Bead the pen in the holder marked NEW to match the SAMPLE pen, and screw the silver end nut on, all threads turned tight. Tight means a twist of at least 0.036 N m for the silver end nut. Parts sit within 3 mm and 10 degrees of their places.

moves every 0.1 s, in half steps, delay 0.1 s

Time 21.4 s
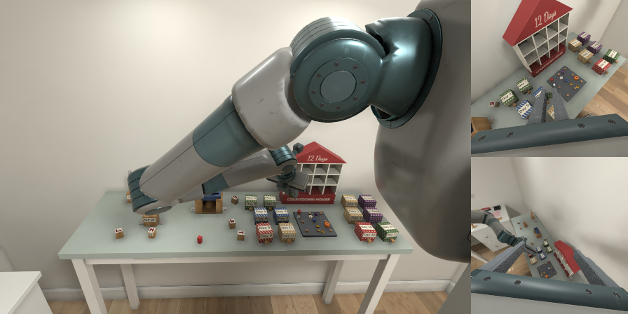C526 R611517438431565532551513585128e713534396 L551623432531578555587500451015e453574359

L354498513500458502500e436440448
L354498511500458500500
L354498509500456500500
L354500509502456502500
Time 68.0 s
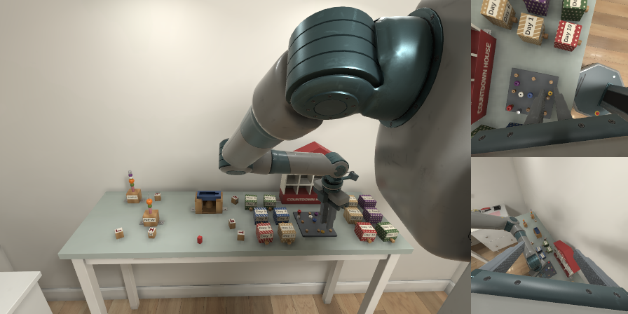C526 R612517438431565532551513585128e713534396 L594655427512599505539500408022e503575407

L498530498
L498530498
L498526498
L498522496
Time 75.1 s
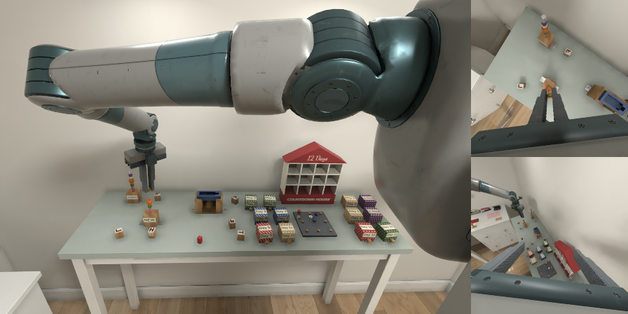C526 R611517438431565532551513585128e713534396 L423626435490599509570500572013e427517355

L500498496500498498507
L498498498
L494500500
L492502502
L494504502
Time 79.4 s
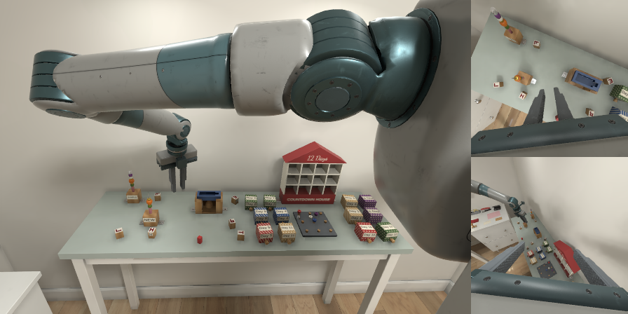C526 R611518439431565532551513585128e713534396 L459626439492597521585496552024e428521357

L640500509512528500500e520550536
L640500509510528502500e524556542
L640500509512526502500e528558546
L640498509512526502500
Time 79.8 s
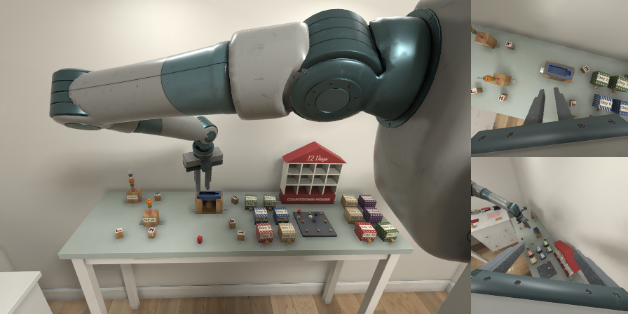C526 R611517438431565532551513585128e713534396 L479626440494596528592494539024e432530363

L638498509512528502500
L638498509510528502500
L638500509510528502500
L640500509512528502500
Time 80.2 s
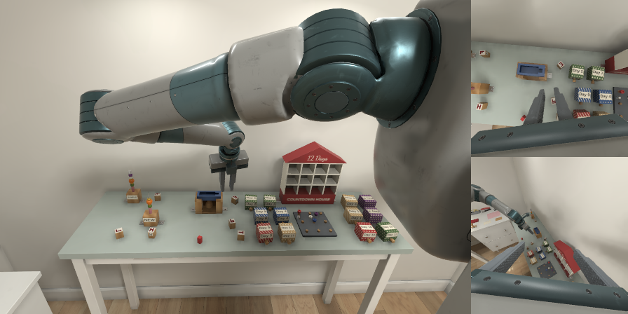C526 R611517438431565532551513585128e713534396 L502626442498594534597494523024e439541371

L640498509512528502500
L640498509512526502500
L640498509512526502500
L640500509512528502500
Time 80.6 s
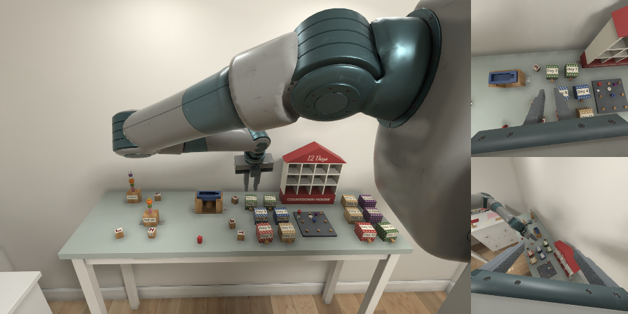C526 R611517438431565532551513585128e713534396 L525626444503591540600494508024e450553381

L640498509512528502500
L640498509512528502500
L640500507512526504500
L638500509512526502500
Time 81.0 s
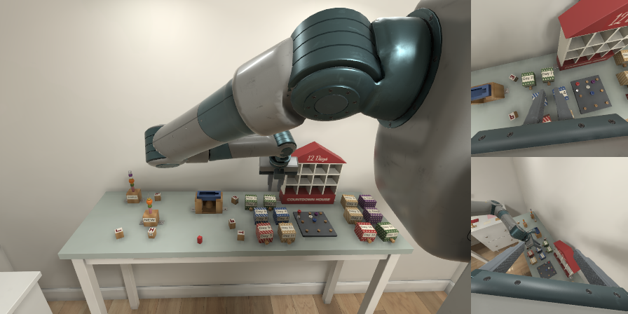C526 R611518438431565532551513585128e713534396 L549627446508589546599495491024e464564391

L638506507512528502500
L632520507510526502500
L626538505510526502500
L604562503508520502500
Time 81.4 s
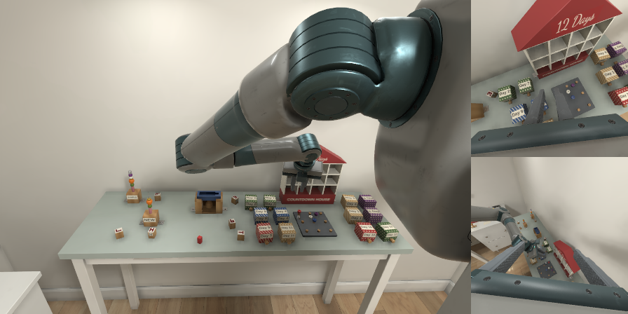C526 R612518438431565532551513585128e713534396 L574630448515586549597498474024e481571398

L582578503508516502500
L554590502506512500500
L532592500
L514578498
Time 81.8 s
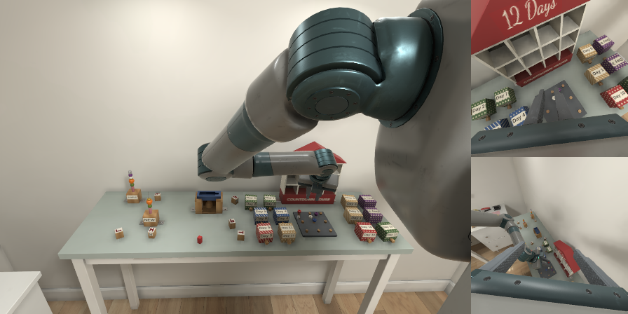C526 R612518438431565532551513585128e713534396 L586644449518584551594500466024e491578398

L504562496
L500538498
L500524498
hold
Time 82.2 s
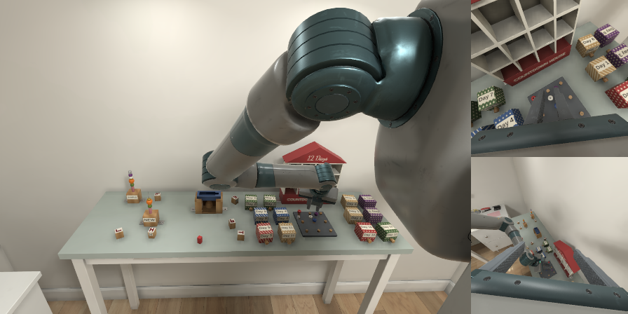C526 R612517438431565532551513585128e713534396 L586652449519584551594500466024e492581395

hold
L498500498
hold
hold
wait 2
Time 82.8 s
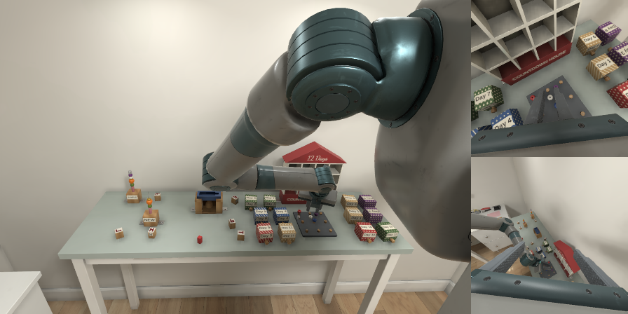C526 R612518438431565532551513585128e713534396 L586653449519584551594500466024e492581395

L498498498
hold
hold
L498498498
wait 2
L500512500
L500524500
L500532498
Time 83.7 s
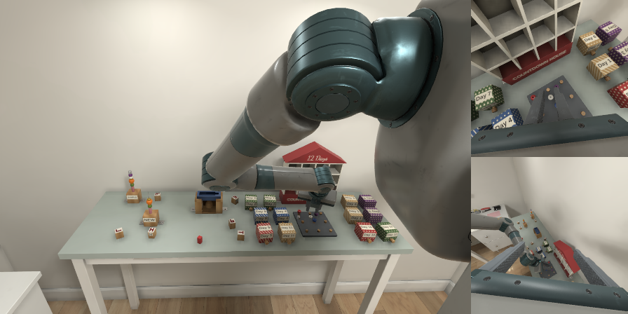C526 R612517438431565532551513585128e713534396 L586654449519584551594500466024e492582395

L498530498
L498526498
L498520498
L500514498
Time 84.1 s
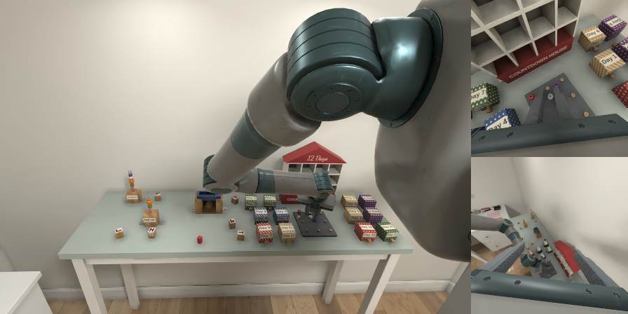C526 R612517438431565532551513585128e713534396 L586660449519584551594500466024e493583394

hold
hold
L500498498500500500497
L498498498500500500496
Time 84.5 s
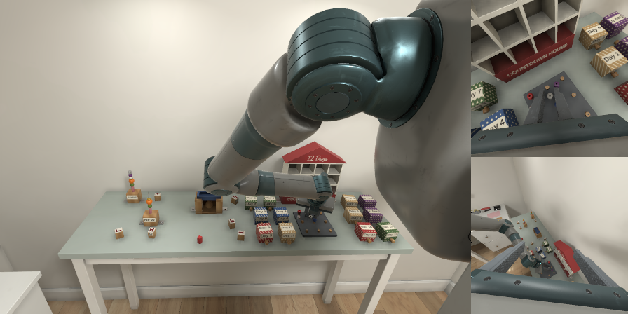C526 R612517438431565532551513585128e713534396 L586661449519584551594500466023e493584393

L498498498500500500497
hold
L500498498500500500497
hold
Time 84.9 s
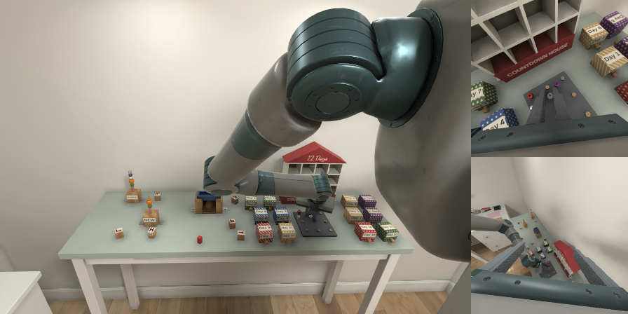C526 R612517438431565532551513585128e713534396 L586661449519584551594500466015e493584393

L500498498500500500497
hold
hold
hold
L500470498
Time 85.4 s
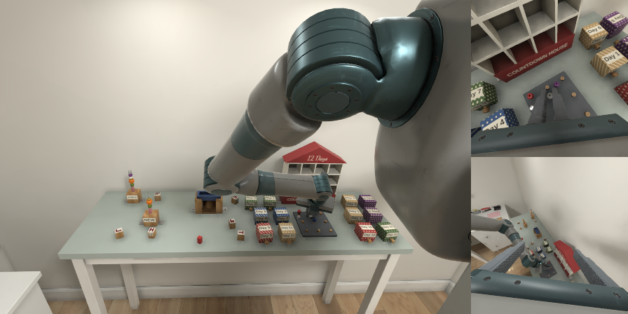C526 R612518438431565532551513585128e713534396 L586661449519584551594500466014e493584393

L500442498e492486512
L500404500e484474522
L496384498e482464528
L486370500500498500500e476456534
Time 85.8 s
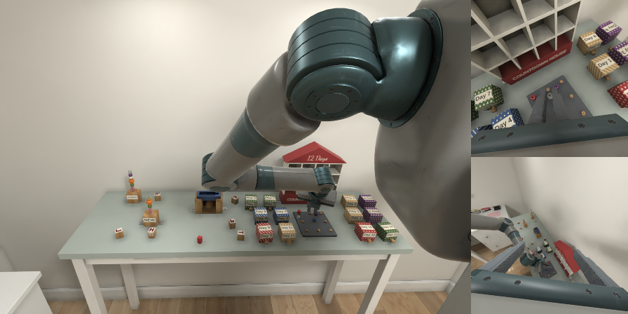C526 R612517438431565532551513585128e713534396 L586646449519584551594500466014e491580396

L472370496500494500500e470452530
L444382496500488502500e454454518
L416400495500484500500
L390430493500478500500
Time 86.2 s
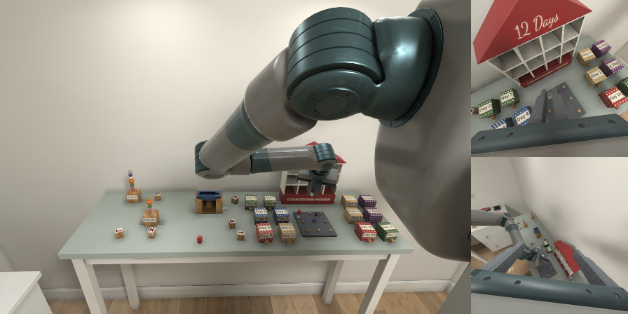C526 R612518438431565532551513585128e713534396 L578628449516584552596500471014e484572399

L372456493500474500500
L364480491500472500500
L360492493500472502500
L360498491500472502500
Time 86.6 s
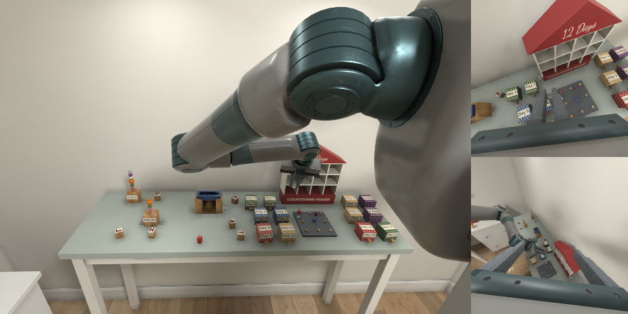C526 R611517438431565532551513585128e713534396 L556623447508584554599500485014e468566392

L360498493500472502500
L360500491500472500500
L360498491500472500500
L360498489500472500500
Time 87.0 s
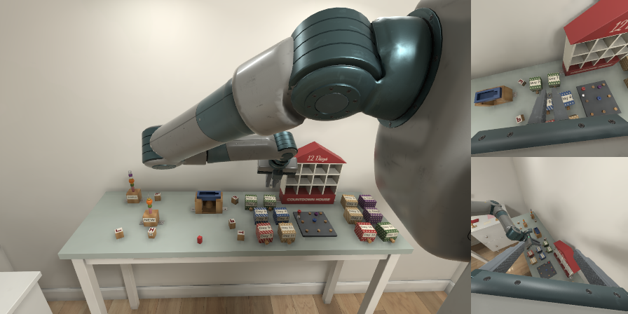C526 R611517438431565532551513585128e713534396 L533623446499584554600500502014e453558382

L360498491500472502500
L360498491500472502500
L360498491500472502500
L360498489500472500500
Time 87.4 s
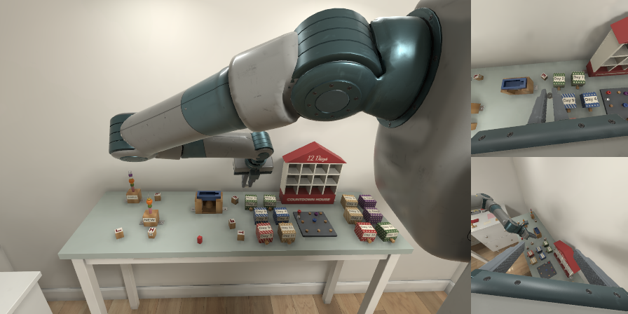C526 R611517438431565532551513585128e713534396 L509623445490584553598500518014e442547372

L360498489500472500500
L362498487500472500500
L362498489500472502500
L362496489500472502500
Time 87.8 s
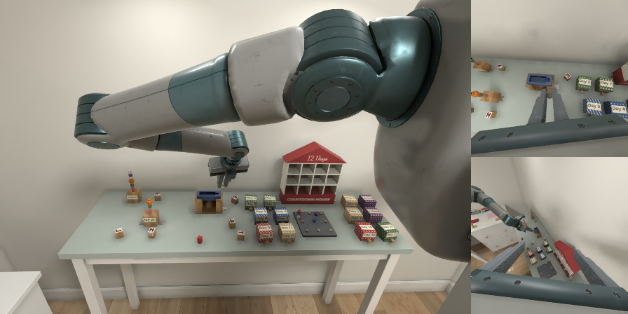C526 R611517438431565532551513585128e713534396 L486623443482584551594500533014e433535363

L360496489500470502500
L362498487500472500500
L362498487500472500500
L362498489502472500500
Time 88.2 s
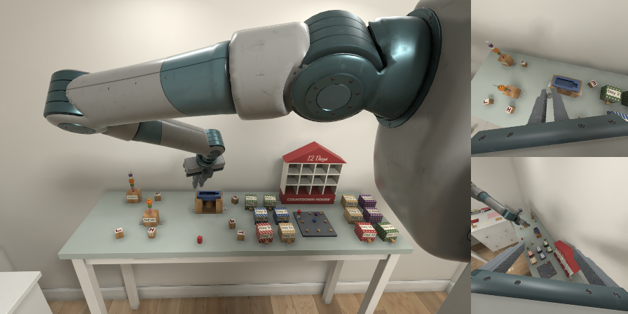C526 R611517438431565532551513585128e713534396 L462624442474584547588500548014e429524356

L362496487502472500500
L362496489500472502500
L364496487500472502500
L372496489500474502500
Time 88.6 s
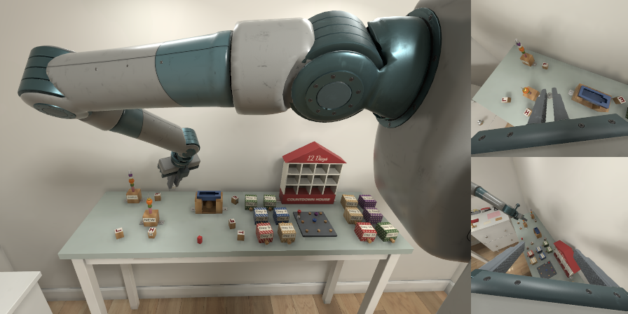C526 R611517438431565532551513585128e713534396 L439624440466584543578500562014e427517352

L384496489500476500500
L408496491500480500500
L434496493500486500500
L466502494
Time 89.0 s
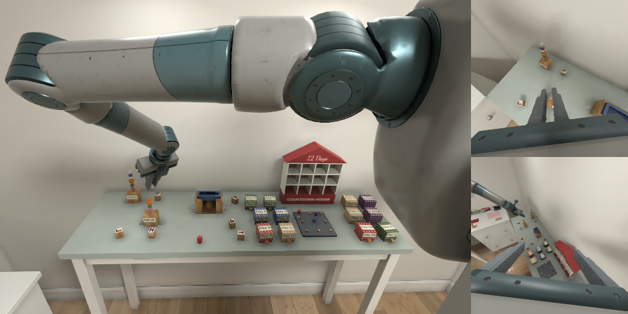C526 R611517438431565532551513585128e713534396 L421624439461584538570500572014e426513350

L486506494
L498506496
hold
hold
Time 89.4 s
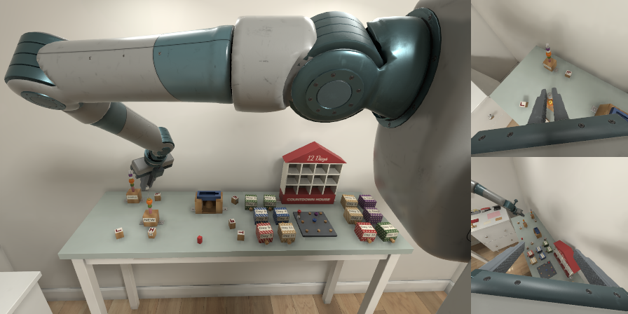C526 R611518438431565532551513585128e713534396 L419625439461584538570500572014e426513351

hold
hold
hold
L504496498
L506496498
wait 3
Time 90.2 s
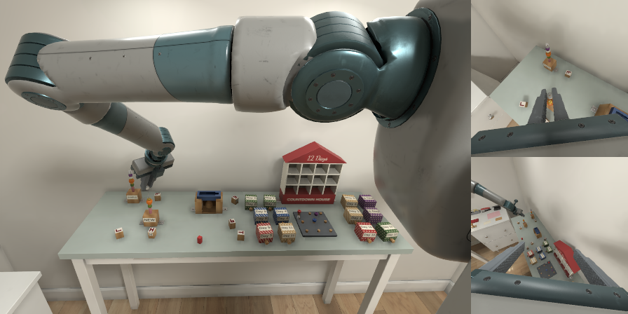C526 R611517438431565532551513585128e713534396 L420625439461584538570500572014e426514351

L502498496500500500496
L504498494500500500509
L506498490
L508500486
L508500486
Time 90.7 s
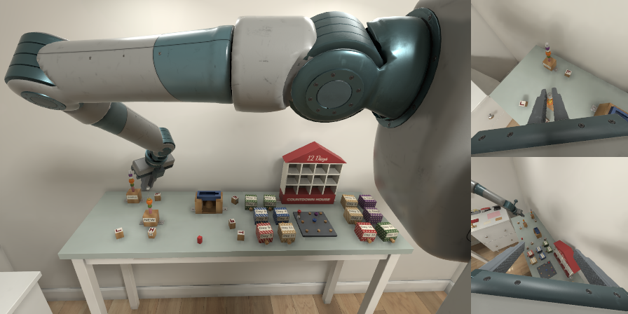C526 R611517438431565532551513585128e713534396 L421625438461584538570500572014e426513350

L508502486
L506502490
L504504492
L502504496
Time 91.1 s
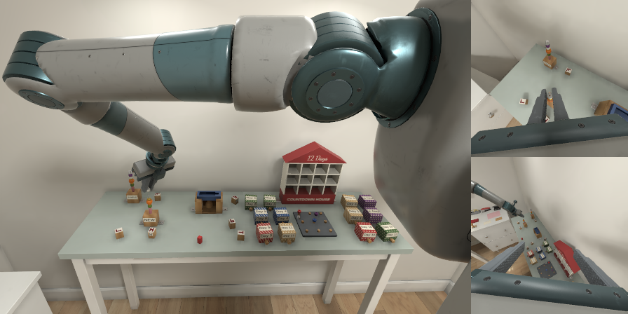C526 R611517438431565532551513585128e713534396 L421626436461584538570500572014e426513350

L502504496
L502504498
L502506498
L502506498
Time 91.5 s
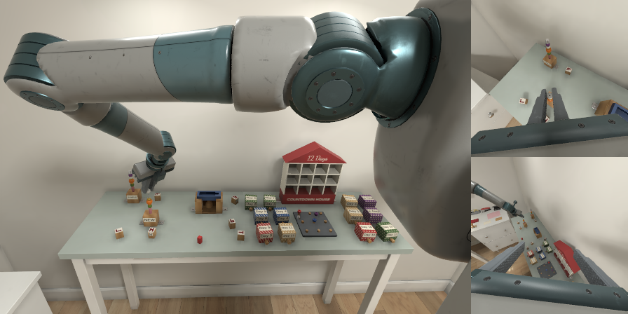C526 R611517438431565532551513585128e713534396 L421627436461584537569500572014e426514350

L502508498
L502510498
L502512498
L502512498
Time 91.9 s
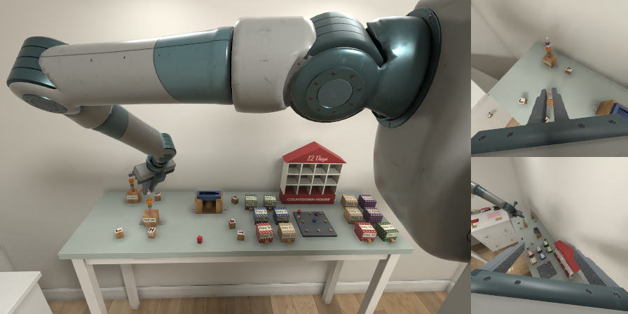C526 R611517438431565532551513585128e713534396 L421629436461584537570500572014e426515351

L502512496
L502512496
L502512496
L502510498
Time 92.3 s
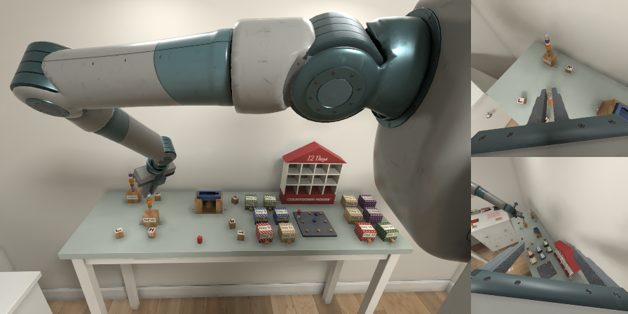C526 R611517438431565532551513585128e713534396 L421632436461584538570500572014e426517351

L502510498
L504508498
hold
hold
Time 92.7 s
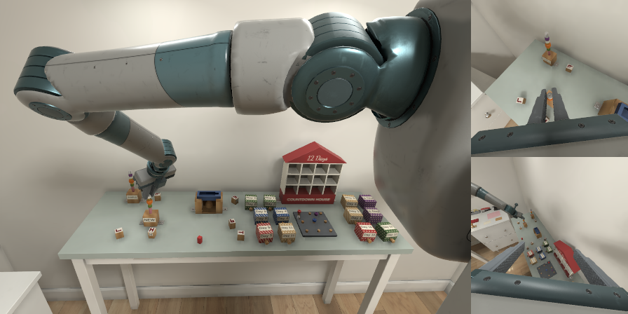C526 R611517438431565532551513585128e713534396 L421634436461584537569500572014e427519352

hold
L502496498502500500512
hold
hold
hold
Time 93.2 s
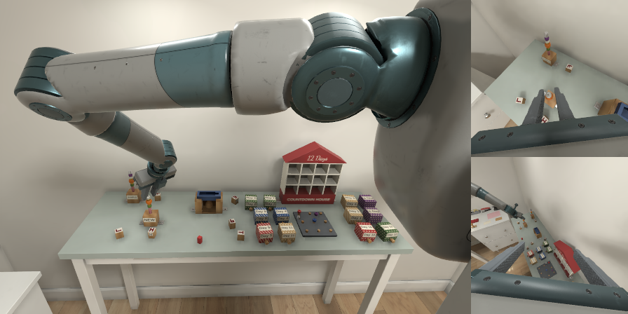C526 R611517438431565532551513585128e713534396 L422634436461584538570500572026e427518352

L502494496
L512476488
L528456480500502500500
L556444480500508500497
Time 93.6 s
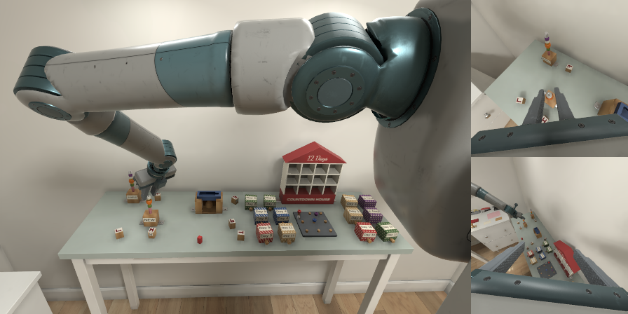C526 R611518439431565532551513585128e713534396 L422632435461584538570500572026e426516351

L586446483500518500500
L612464497500528500500
L630482509500536500500
L640496517500538500500
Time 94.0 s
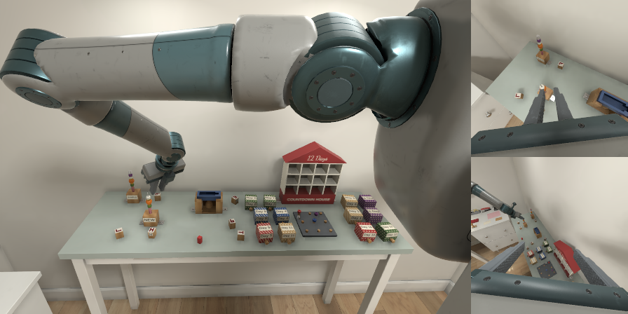C526 R611517438431565532551513585128e713534396 L436624434465584542577500564023e426513350

L642500521500540500500
L644502521500542500500
L644500519500542500500
L644500517500542500500
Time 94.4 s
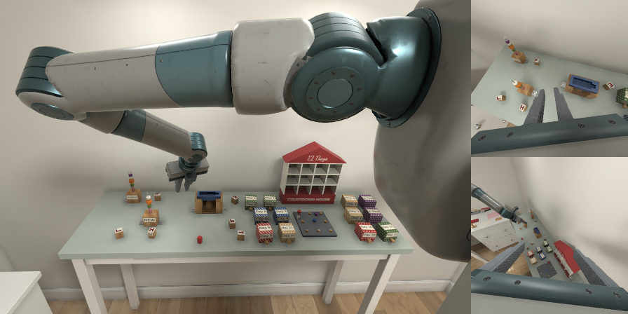C526 R611518439431565532551513585128e713534396 L460625437476584549590500544023e428522354

L644500517502542498500
L644500517502542498500e526560542
L644500517502542500500
L644500517500542500500
